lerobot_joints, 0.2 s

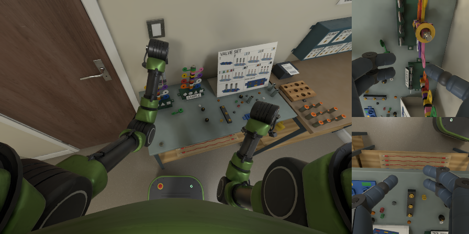R joints 20 -3 137 -29 -102 -147, 384 -390 914, 0 0 -100, -38 93 0, 38, tips 0 -28 145, 12 27 147, -12 27 147. L joints -17 36 96 -17 -96 -160, 660 79 1005, 0 -1 -100, 98 18 0, 39, tips 0 28 129, 12 -27 131, -12 -28 131. Torso joints 562. Base. Head 0 60. Camera 101 -1 1551, 50 0 -87, 0 -100 0
{"right_j1.pos": 20.5, "right_j2.pos": -2.6, "right_j3.pos": 136.6, "right_j4.pos": -29.1, "right_j5.pos": -102.3, "right_j6.pos": -147.2, "right_grip.pos": 30, "right_thumb_x.pos": 0.0, "right_thumb_y.pos": -27.9, "right_thumb_z.pos": 145.3, "right_index_x.pos": 11.5, "right_index_y.pos": 27.1, "right_index_z.pos": 147.0, "right_middle_x.pos": -11.5, "right_middle_y.pos": 27.1, "right_middle_z.pos": 146.7, "left_j1.pos": -16.8, "left_j2.pos": 36.3, "left_j3.pos": 96.5, "left_j4.pos": -17.0, "left_j5.pos": -95.5, "left_j6.pos": -160.0, "left_grip.pos": 31, "left_thumb_x.pos": 0.0, "left_thumb_y.pos": 28.4, "left_thumb_z.pos": 129.0, "left_index_x.pos": 11.5, "left_index_y.pos": -27.5, "left_index_z.pos": 130.6, "left_middle_x.pos": -11.5, "left_middle_y.pos": -28.0, "left_middle_z.pos": 131.0, "t1.pos": 562.3, "forward.pos": 0.0, "left.pos": 0.0, "turn_left.pos": 0.0, "pan.pos": -0.1, "tilt.pos": 60.0}

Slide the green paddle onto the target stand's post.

{"right_j1.pos": 20.5, "right_j2.pos": -2.6, "right_j3.pos": 136.6, "right_j4.pos": -29.1, "right_j5.pos": -102.3, "right_j6.pos": -147.2, "right_grip.pos": 30, "right_thumb_x.pos": 0.0, "right_thumb_y.pos": -28.0, "right_thumb_z.pos": 145.3, "right_index_x.pos": 11.5, "right_index_y.pos": 27.0, "right_index_z.pos": 147.0, "right_middle_x.pos": -11.5, "right_middle_y.pos": 27.2, "right_middle_z.pos": 146.7, "left_j1.pos": -23.2, "left_j2.pos": 33.3, "left_j3.pos": 95.8, "left_j4.pos": -18.8, "left_j5.pos": -92.8, "left_j6.pos": -156.6, "left_grip.pos": 31, "left_thumb_x.pos": 0.0, "left_thumb_y.pos": 28.6, "left_thumb_z.pos": 129.0, "left_index_x.pos": 11.5, "left_index_y.pos": -27.7, "left_index_z.pos": 130.5, "left_middle_x.pos": -11.5, "left_middle_y.pos": -28.3, "left_middle_z.pos": 130.9, "t1.pos": 562.2, "forward.pos": -0.1, "left.pos": -0.1, "turn_left.pos": 0.0, "pan.pos": -0.1, "tilt.pos": 60.0}
